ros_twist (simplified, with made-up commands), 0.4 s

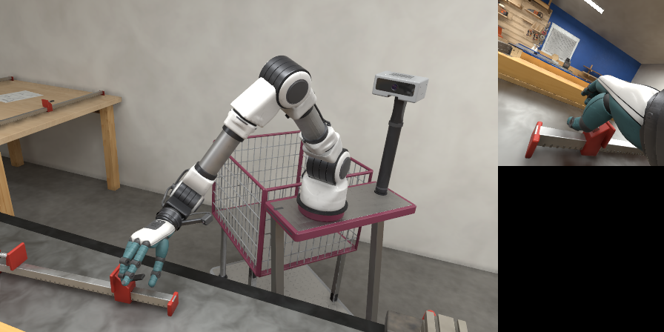R 512 -756 79, 45 -38 -81, 43 -70 57, 56, tips 26 26 125, 21 106 124, 4 88 126, -8 62 121. Camera 1209 -861 667, -82 41 -41, 42 90 6

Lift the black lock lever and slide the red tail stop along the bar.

twist: {linear: {x: 0.000, y: 0.000, z: 0.000}, angular: {x: 0.00, y: 0.00, z: 0.00}}
gripper: {position: 0.054}
thumb: {thumb_x: 0.000, thumb_y: -0.004, thumb_z: 0.001}
index: {index_x: 0.000, index_y: 0.000, index_z: 0.000}
middle: {middle_x: 0.000, middle_y: -0.032, middle_z: -0.002}
ring: {ring_x: -0.013, ring_y: 0.026, ring_z: 0.000}
